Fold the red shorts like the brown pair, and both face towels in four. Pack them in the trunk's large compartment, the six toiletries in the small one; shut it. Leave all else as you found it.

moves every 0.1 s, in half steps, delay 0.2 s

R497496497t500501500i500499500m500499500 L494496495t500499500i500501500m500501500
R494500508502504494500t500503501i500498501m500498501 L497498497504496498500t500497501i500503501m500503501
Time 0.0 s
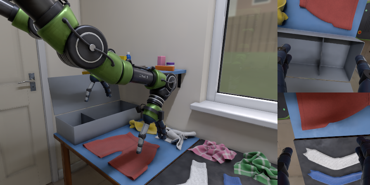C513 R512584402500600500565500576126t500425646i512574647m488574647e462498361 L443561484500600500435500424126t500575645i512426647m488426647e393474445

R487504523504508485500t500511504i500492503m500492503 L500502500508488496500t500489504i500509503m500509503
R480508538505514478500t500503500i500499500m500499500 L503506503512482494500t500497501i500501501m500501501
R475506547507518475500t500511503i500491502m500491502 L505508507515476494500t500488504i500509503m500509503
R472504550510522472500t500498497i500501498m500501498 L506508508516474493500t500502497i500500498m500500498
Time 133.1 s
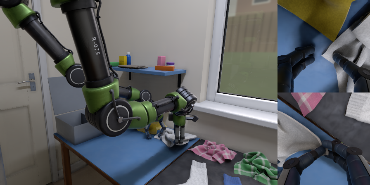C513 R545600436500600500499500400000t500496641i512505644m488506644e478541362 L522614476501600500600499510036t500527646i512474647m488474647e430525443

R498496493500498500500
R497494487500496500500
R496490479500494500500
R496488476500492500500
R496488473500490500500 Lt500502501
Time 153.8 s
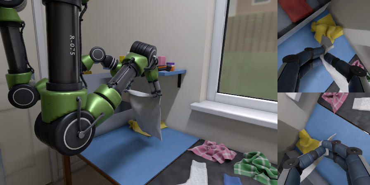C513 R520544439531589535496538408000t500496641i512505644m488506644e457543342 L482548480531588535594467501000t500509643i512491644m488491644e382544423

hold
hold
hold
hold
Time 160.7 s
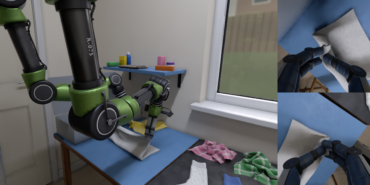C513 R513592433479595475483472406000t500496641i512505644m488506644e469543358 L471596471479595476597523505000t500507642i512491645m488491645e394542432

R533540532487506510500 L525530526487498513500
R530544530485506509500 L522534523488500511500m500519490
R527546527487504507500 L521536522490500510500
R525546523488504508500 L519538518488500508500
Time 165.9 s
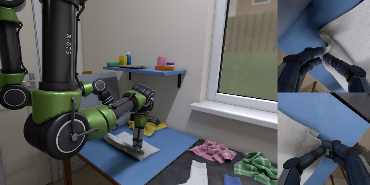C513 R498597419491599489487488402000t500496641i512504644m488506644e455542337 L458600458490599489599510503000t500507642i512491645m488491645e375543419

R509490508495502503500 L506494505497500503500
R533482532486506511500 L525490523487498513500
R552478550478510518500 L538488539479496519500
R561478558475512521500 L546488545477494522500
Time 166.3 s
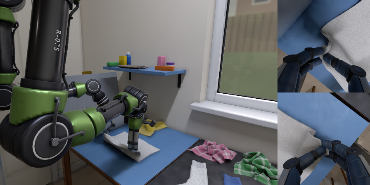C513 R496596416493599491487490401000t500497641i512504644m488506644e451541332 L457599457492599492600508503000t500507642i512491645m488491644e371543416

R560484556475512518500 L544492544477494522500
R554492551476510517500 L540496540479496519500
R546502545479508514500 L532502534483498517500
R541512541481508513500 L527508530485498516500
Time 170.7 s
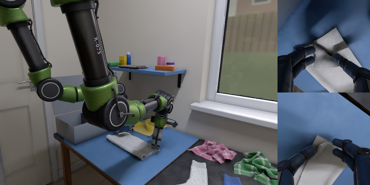C513 R522609444486597483481480404035t500474646i512526647m488525647e476541367 L478609479485597483598517508034t500526646i512475646m488475646e400540437

R529494518513486490500 L529494531512504489500
R521488506513482490500 L519486521512508489500
R519474495512480492500 L511476512512512489500
R517464488512478492500 L508464506512514489500
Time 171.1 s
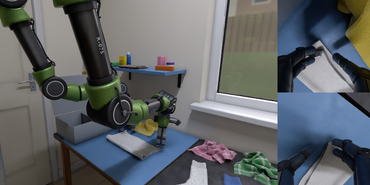C513 R528609449492599490487489401035t500474646i512526647m488525647e478540369 L484609487491599490599510507034t500526646i512475646m488475646e403539439

R521452484512478492500 L506452505512514489500
R522446482512478492500 L506446502509512489500
R522440479511480493500 L503442500508512491500
R519444480509482495500 L501444498506510492500
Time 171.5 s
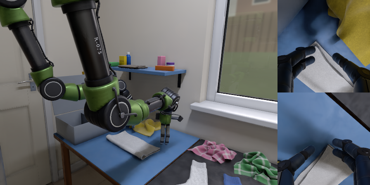C513 R531603447498600496499496400035t500474646i512526647m488525647e477541366 L486602488497600497600503500034t500526646i512475646m488475646e401540438

R513458484 L500458497505508494500
R508476491503492497500
hold
hold
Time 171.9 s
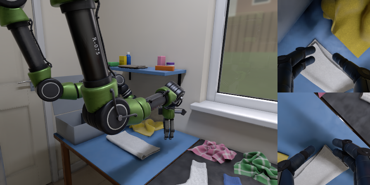C513 R534595445500600500507500400035t500474646i512526647m488525647e476541364 L486595488500600500600500495034t500526646i512475646m488475646e399540437

R500498500500500500500
hold
R498498499
hold
R497498497
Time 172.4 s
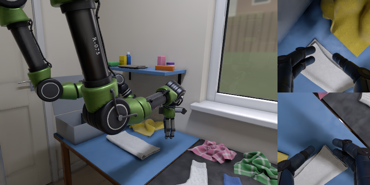C513 R535595444500600500507500400035t500474646i512526647m488525647e476541364 L486595488500600500600500495034t500526646i512475646m488475646e399540437

R497498497 L497498497
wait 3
R506490489 L493502492502510501500t500501500i500499500m500499500
R515482479 L487506487502520501500t500502500i500498500m500498500
R525476469 L481510479500532500500
R532474461 L477514474500536500500t500502500i500497500m500497500
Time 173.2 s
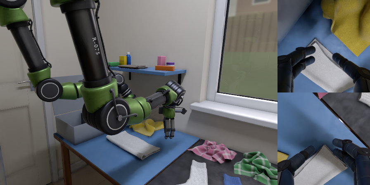C513 R535595444500600500507500400035t500474646i512526647m488525647e476542363 L486595487500600500600500493035t500527646i512475646m488475646e399540436

R537472455 L476516473500540500500
R542470449 L476518473500542500500t500502500i500498500
R548470441 L474520471500546500500
R550472435503500500500 L473522470499546502500
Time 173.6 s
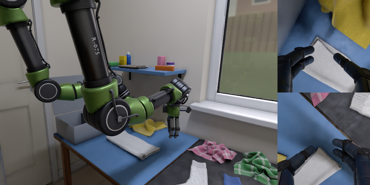C513 R540591438500600500507500400035t500474646i512526647m488525647e477542362 L482598484500600501597500474040t500529646i512472646m488472646e397541435

R555472429505500497500 L470524468499546502500
R559474421507500495500 L468524466499546502500
R560474417506500492500 L470524468500546500500
R562476414506500492500 L473526473500544500500
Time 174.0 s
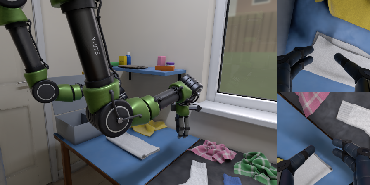C513 R548587430501600502507501400035t500474646i512526647m488525647e479541361 L479601480500600500589501454042t500530646i512471646m488472646e395541434

R561480418506500492500 L481530479500538500500
R560482423 L487532487500528500500
R557484430 L494534495500518500500
R550488438501500498500 L497534497
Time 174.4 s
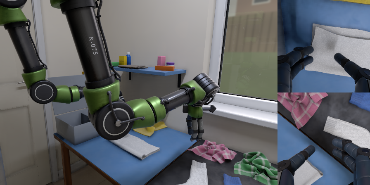C513 R559583416505600506508506400035t500474646i512526647m488525647e481541358 L475606475500600501573501432042t500530646i512471646m488471646e394542433

R534492455 L497526500
hold
R506496489
hold
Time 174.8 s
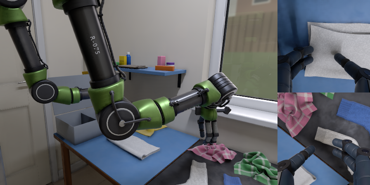C513 R567582407505600507508507401035t500474646i512526647m488525647e485541357 L474611474499600501569501428042t500530646i512471646m488471646e395541434

hold
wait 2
L498502499
L498504499
L498508499
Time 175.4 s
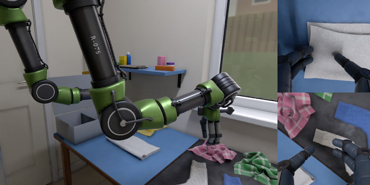C513 R568581406505600507507507400035t500474646i512526647m488525647e485541357 L474611475500600501570501428042t500530646i512471646m488471646e395541434

L498508499
L498510499
L498510499
hold
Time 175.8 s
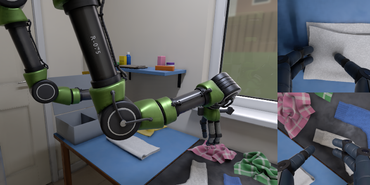C513 R567581406505600507508507400035t500474646i512526647m488525647e485541357 L474612474499600501570501428042t500530646i512471646m488471646e395541434

hold
Lm500500501
L497506500i500500501
hold
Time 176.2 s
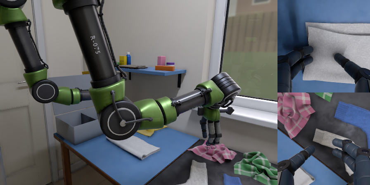C513 R567581406505600507508507401035t500474646i512526647m488525647e485541357 L475613474500600501569501428042t500530645i512471646m488471646e395541434

hold
hold
Lt500501500m500499500
hold
Li500499500
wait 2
Lt500497500i500503500m500502500
Lt500490498i500508499m500507499
Lt500484495i500513497m500512497
Lt500484495i500513497m500513497
Lt500489497i500511498m500511498
L497504497t500497500i500504500m500504500
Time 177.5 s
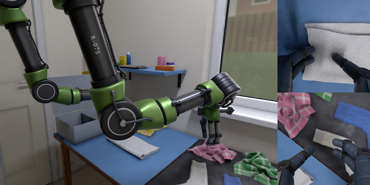C513 R567581406505600507507507400035t500474646i512526647m488525647e485541357 L475613475500600501569501428029t500522644i512477646m488476645e396541434

L497504497t500501502i500501501m500501501
L497506497t500503503i500499502m500499502
Lt500503503m500498502
Lt500503502i500498502
Li500499501m500499501
